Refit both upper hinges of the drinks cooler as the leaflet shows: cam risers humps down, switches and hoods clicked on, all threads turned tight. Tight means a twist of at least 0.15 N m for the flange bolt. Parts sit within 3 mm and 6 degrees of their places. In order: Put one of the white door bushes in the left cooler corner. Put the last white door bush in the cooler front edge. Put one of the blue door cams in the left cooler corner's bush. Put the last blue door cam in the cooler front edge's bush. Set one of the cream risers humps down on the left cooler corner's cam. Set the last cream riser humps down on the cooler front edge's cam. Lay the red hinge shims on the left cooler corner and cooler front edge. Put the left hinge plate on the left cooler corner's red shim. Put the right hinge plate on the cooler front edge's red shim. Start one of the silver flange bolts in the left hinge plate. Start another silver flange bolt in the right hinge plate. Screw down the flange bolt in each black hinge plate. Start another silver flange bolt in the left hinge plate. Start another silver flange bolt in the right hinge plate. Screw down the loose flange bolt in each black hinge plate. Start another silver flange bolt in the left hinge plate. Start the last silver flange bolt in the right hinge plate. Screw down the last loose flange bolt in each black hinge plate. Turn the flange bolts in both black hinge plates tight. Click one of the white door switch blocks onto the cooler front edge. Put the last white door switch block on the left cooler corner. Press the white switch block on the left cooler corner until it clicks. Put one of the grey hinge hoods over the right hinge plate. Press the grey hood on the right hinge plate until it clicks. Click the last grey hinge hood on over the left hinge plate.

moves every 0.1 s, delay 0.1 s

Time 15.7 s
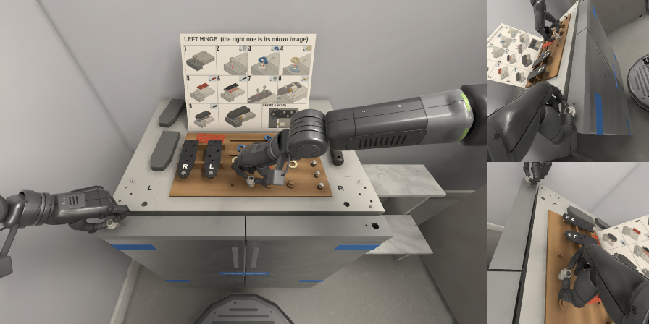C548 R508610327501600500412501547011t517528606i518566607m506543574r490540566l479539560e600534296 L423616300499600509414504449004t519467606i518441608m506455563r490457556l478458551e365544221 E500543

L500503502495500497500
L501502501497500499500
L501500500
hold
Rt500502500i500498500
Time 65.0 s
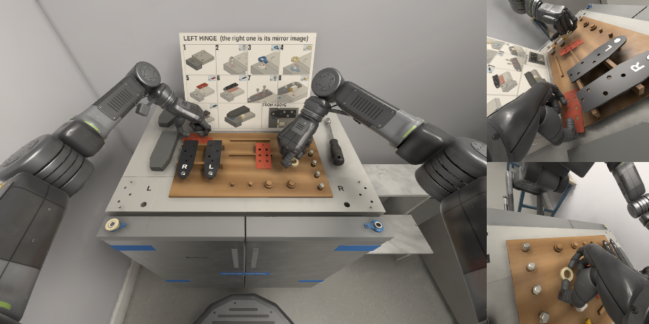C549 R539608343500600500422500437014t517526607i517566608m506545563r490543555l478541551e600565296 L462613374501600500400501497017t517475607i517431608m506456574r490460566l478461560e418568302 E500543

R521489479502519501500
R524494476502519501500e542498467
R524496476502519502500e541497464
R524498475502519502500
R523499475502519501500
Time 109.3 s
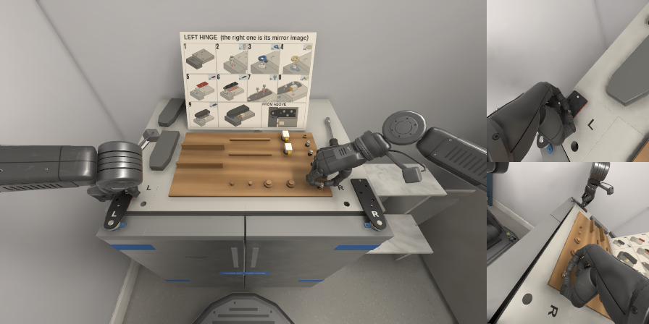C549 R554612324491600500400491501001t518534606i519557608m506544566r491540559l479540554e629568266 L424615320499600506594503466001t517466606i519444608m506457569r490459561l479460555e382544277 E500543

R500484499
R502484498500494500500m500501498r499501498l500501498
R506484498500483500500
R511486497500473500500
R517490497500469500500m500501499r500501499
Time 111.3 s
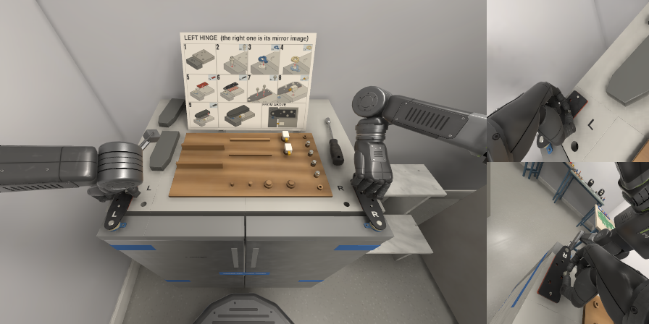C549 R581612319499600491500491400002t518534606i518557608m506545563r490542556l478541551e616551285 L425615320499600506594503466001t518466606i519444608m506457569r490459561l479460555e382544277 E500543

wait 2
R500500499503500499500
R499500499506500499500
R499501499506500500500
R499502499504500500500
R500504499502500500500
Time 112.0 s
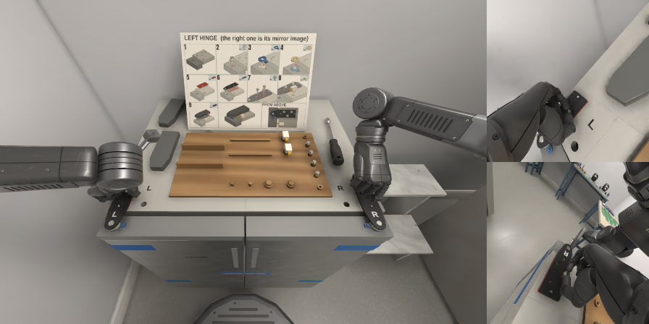C549 R581612319500600497500497400002t518534606i518557608m506545563r490542556l478541551e617550284 L425615320499600506594503466001t518466606i519444608m506457569r490459561l479460555e382544277 E500543

R500504499
R500504498
R500504498
R500503499
hold
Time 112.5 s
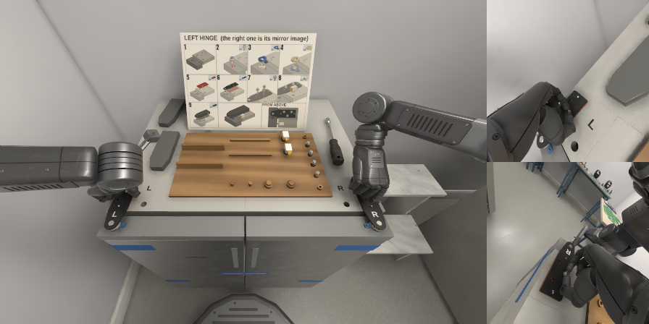C549 R581615319500600498500498400002t518534606i518557608m506545563r490542556l478541551e618552284 L425615320499600506594503466001t518466606i519444608m506457569r490459561l479460555e382544277 E500543

hold
R500499500501524500500 L499499499500523499500t501496498
R499499501501549500500e517503481 L499500500500547499500
R500499501500562500500 L499499500500560499500
R500499501500562500500e525501467 L500499500500560500500
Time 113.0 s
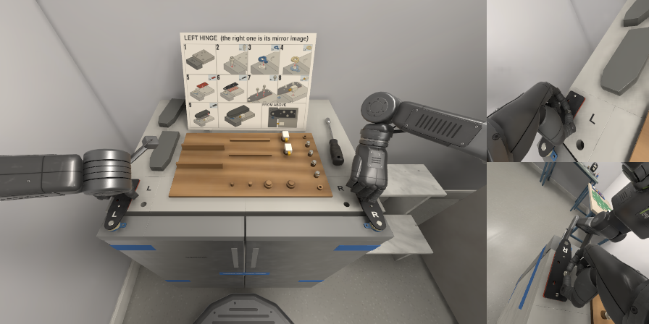C549 R581615320500600499459499409002t517534606i518557608m506545563r490542556l478541551e623553277 L424615321502600506573502432001t518466606i519444608m506457569r490459561l479460555e373545263 E500543

R500499501500558500500 L500499499501557500500
R500499500500553500500 L500499499502552500500
R501499500500547501500 L500499499501546500500
R501499500500542501500e517498463 L500499499501541500500
R501499500500539500500 L500499499501538499500
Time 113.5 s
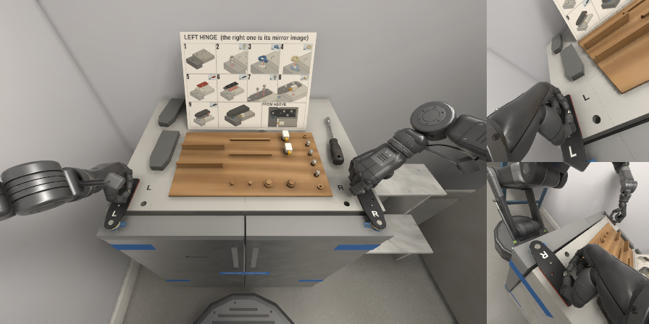C549 R581615321499600499403499478002t517534606i518557608m506545563r490542556l478541551e634553259 L425615321505600501493502400001t518466606i519443608m506457569r490459561l479460555e365551240 E500543

R501499499501538500500 L500499499501537499500
R501499499501537500500 L500499499501536500500
R501499499500536500500 L500499499501536500500
R501499499500536500500 L500499500500536500500
R500499499500537500500 L500499500500537499500
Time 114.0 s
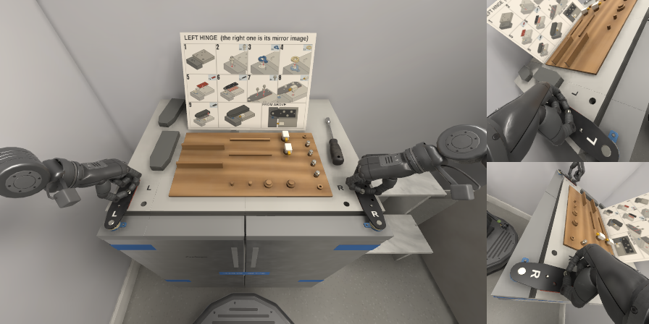C549 R582615321499600500409499541002t517534606i518557608m506545563r490542556l478541551e638553244 L425615321506600498435502424001t518465606i519443608m506457569r490459561l479460555e365551241 E500543

R500499499500537500500 L500499499500537499500
R500499498500538500500 L500499499501537499500
R500500498500538500500 L500499499501537500500
R500500498500538500500 L500499499500537500500
R500500498500538500500 L500499499500537500500e512496534
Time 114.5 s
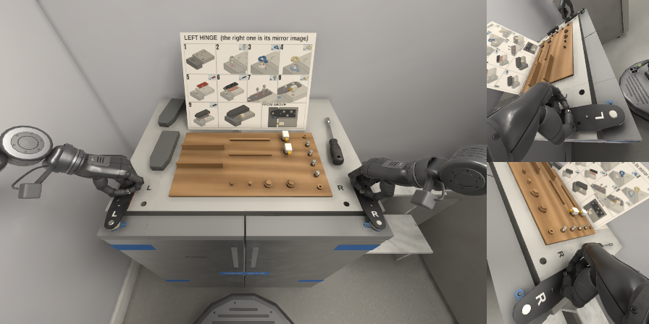C549 R583615321499600501453499588002t517534606i518557608m506545563r490542556l478541551e639553237 L425615321504600495403503477001t518465606i519443608m506457569r490459561l479460555e369549255 E500543

R500499498500539500500 L500499499500537500500
R500499498499542499500e497499522 L500499499500541500500
R500499498499546499500 L500499499500544500500
R499499498500551499500 L500499498500549500500e524495539
R499500497500557499500t501508496i502492496r500501500 L500499498500554500500
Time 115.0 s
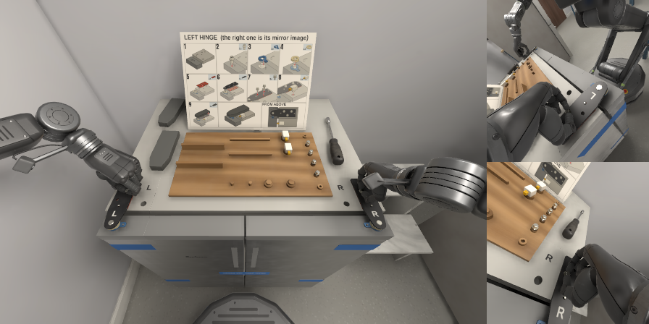C549 R583615320500600501524499597002t517534606i518557608m506545563r490542556l478541551e637554248 L426615321500600493411503546001t518466606i519443608m506457569r490459561l479460555e378548273 E500543

R499500497500561500500e475500566 L500499498500558500500e530496537
R499500497499563499500t501507496i501493496m500499501r500500501l500500501 L499500498500560500500
R498499498499552498500t501506497i500494497m500499502 L499499498500561500500e525494526
R498499498499529498500t501504498i500496498m500499503r500500502 L499499498500560500500
Rm500499503r500499502l501499502 L499499498500549500500e514492512
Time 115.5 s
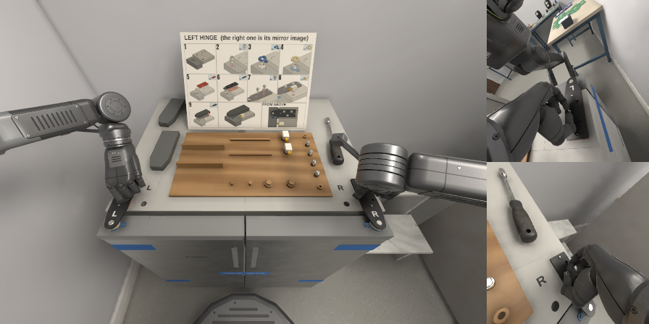C549 R583615319501600501593499537001t516535606i518557608m506544564r490542557l478541552e626555273 L425615320495600496494503600001t518466606i519443608m506457569r490459561l479460555e391545288 E500543

L499499499500527500500
Rm500500503r500499502l501499502 L499499499500509500500
R499499499
hold
Rt501503499i500496499r500500501 Lt499497499
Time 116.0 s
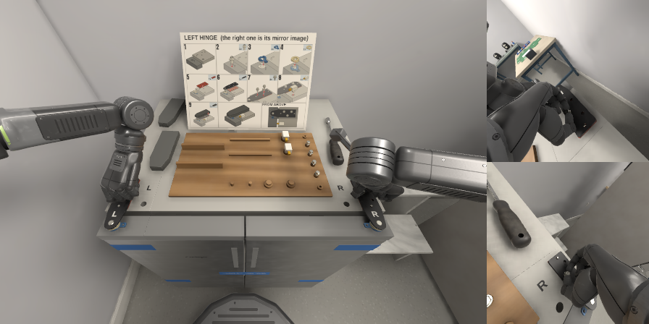C549 R583615319501600501594499534001t516535606i519557608m506544568r490541560l479540554e626555273 L425615320494600498528504596001t518466606i519443608m506457569r490459561l479460555e393544289 E500543

R499498499t500501499i500499499r499500500 L499498499t500499499i500502499
R499497499500498500500t500499500i500501500m500500499r500500499 L500497499500497499500t500501500i500499500
R500496500501479499500t500498500r500500499 L500496500499479497500
R500495500502457498500t500497500i500502500 L501495500499457495500t500502500i500498500
R501496499502444498500t500497500i500503500e527494447 L501496500499443495500t501503500i500497499e479506480
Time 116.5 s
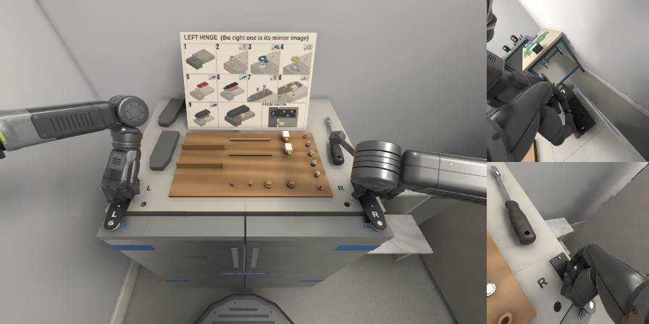C549 R583615319502600502581497559003t516533606i518558608m507544567r490541560l479540554e630554266 L426615320498600496500504600003t518467606i518442609m506457569r490459561l479460555e390546286 E500543

R500498499501441499500i499504500m500500502r500500502l500500502e527495437 L500497500500441497500t500503500e475504474
R500499500501443500500t501500500m500500505r500499503l500499502 L499499501500443499500t500501500i499496500m500500502r500500502l500500501
R500499500501447500500m500500505r500498503l500499503 L499499501500447500500m500500504l500500502
R500499501500451501500m500499504r500499503l501499503 L499500501500452500500e476503466
R500499501500456501500m500500502l500500502 L499499500500457500500r500500502l500500502
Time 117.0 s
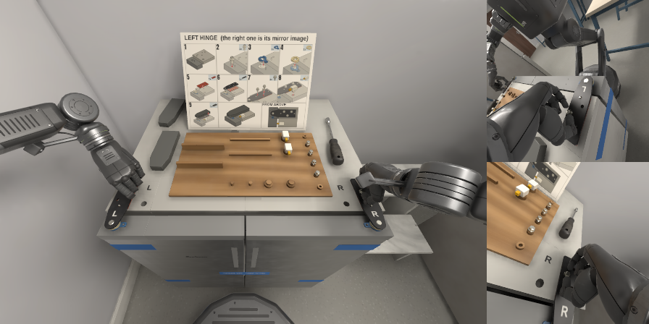C549 R582615320501600503507497600006t517532606i518562608m507544572r490540563l478539557e638553244 L426614321503600497423505564007t518469606i518438608m506457572r490459563l479460557e380548276 E500543

R501498501501461501500m500500502r500500502l500500502 L500499500500462500500m500500502
R501499501501463501500r500500502 L500499500501463500500r500500502e483501466
R500499501501463501500 L499499500501463500500l500501501
R500499501501464501500 L499499499501464499500r500501501
R499499500500463500500 L499500499500464500500
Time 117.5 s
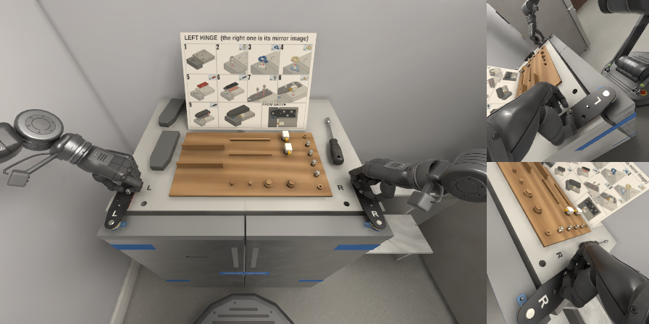C549 R582614321498600503443496582006t517532606i518562608m507543574r490540566l478539559e640553236 L425614322504600500400504502007t518469606i518437608m506457574r490459565l478460559e370549259 E500543

R499499500500461500500 L499500500500462500500l501500501
R498499500500458500500 L499500500500459500500
R498499500500457501500e494497532 L499499499500458500500
R498499499500459501500 L499499499500459500500
R499498500500461501500 L499499499500462500500
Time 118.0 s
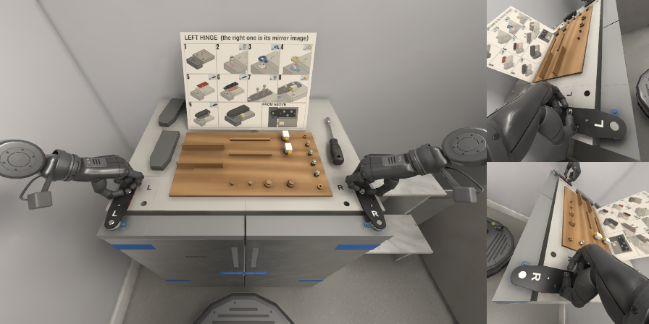C549 R582614321496600501402496521006t517532606i518562608m507543574r490540566l478539559e637552249 L425614321503600503426504433007t518469606i518437608m506457574r490460566l479461560e365552240 E500543

R499499500500463500500 L500499499500463500500
R499500500500463500500 L500499499500463500500
R499500499500464500500 L499500499500463500500
R499501499500464500500i500499499e484498533 L498500500500463500500i500501499
R500501499500460500500t501505500i501494500 L499500500500459500500t500495500i501506499
